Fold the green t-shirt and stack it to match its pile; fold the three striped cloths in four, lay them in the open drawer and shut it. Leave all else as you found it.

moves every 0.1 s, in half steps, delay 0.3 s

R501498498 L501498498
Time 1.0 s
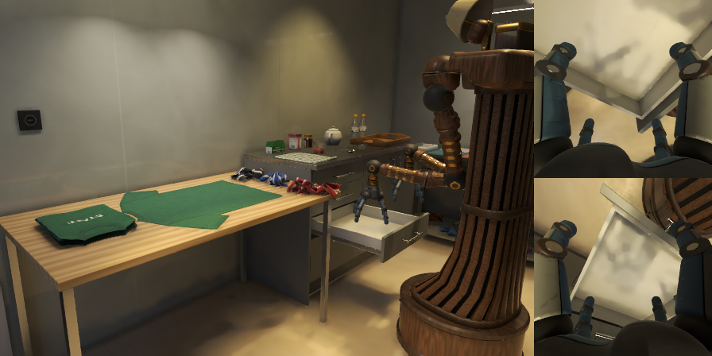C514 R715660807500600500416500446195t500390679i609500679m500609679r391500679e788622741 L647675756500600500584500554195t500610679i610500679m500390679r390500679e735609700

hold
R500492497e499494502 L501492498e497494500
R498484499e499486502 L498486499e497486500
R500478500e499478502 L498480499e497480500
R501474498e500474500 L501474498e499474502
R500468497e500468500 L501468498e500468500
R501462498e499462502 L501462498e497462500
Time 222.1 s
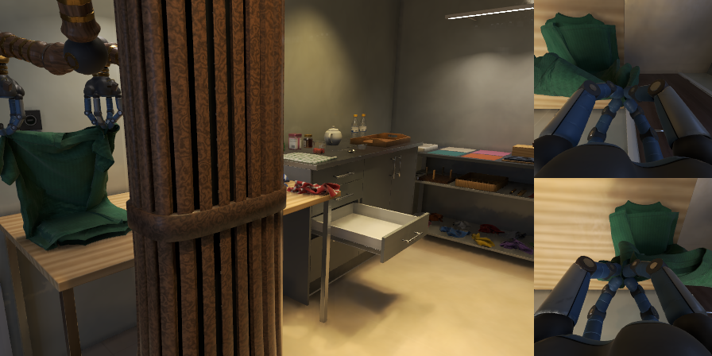C514 R347535609500600500400500499012t500484674i512500672m499515673r487500672e437486561 L285535559500600500501500400007t500514674i512501673m500487673r487500673e379478514

hold
L504496498
hold
R508496496 L507496493
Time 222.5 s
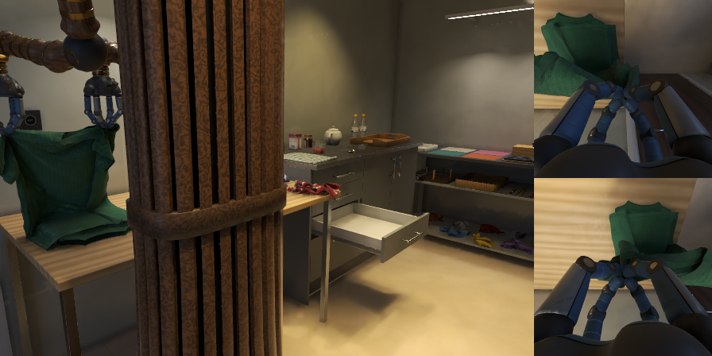C514 R347534609500600500400500499012t500484674i512500672m499515673r487500672e437486561 L285535559500600500501500400007t500514674i512501673m500487673r487500673e379477514

R519496487 L522498483
R529496479 L535498475
R533496477 L538498471
R533496477 L538498471
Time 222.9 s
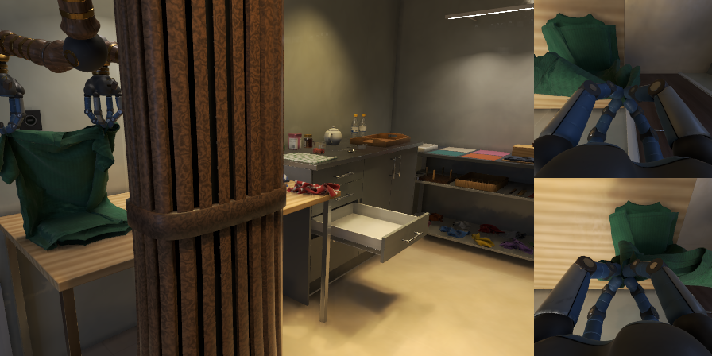C514 R347534609500600500400500499012t500484674i512500672m499515673r487500672e438486561 L286534559499600500501500400007t500514674i512501673m500487673r487500673e380477513

R531496478 L537500472
R529496479 L537502472
R528496481 L537502472e518514471
R531498480 L536500474
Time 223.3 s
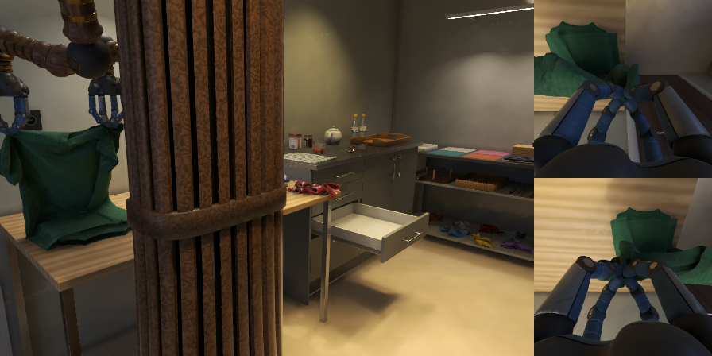C514 R354534605500600500400500499012t500484674i512500672m499515673r487500672e444489557 L293534554499600500501500400007t500514674i512501673m500487673r487500673e385483505

R532498479 L537498475
R533496477 L538500471
R532496476 L538500471
R531496478 L538500471
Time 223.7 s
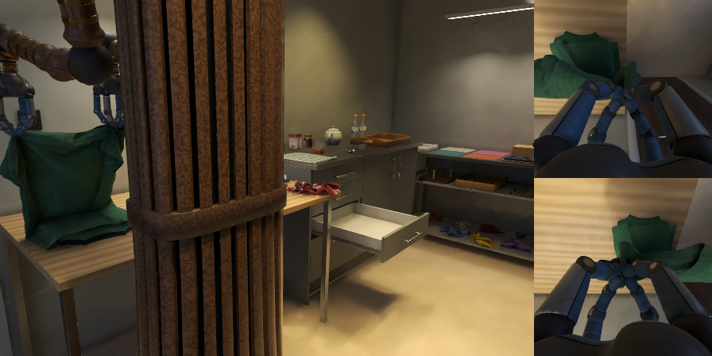C514 R359533601500600500400500499012t500484674i512500672m499515673r487500672e450491554 L300535549499600500501500400007t500514674i512501673m500487673r487500673e390487495

R529496479 L537500472
R529496479 L535502471
R532498479 L537502472
R532498479 L534500473
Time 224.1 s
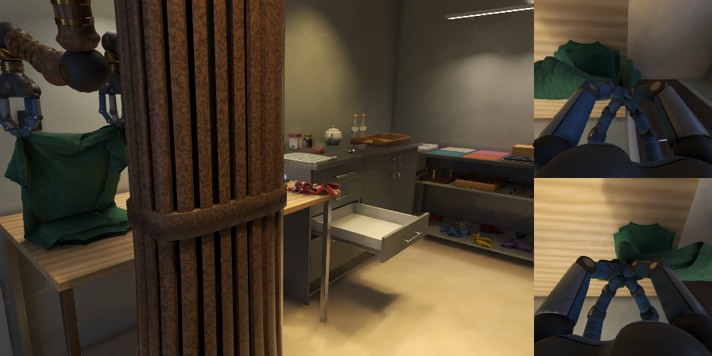C514 R367533596500600500400500499012t500484674i512500672m499515673r487500672e456493550 L309535542499600500501500400007t500514674i512501673m500487673r487500673e391491481

R531496478 L534498473
R529496479 L537500472
R529498479 L538502471
R531496480 L538500471
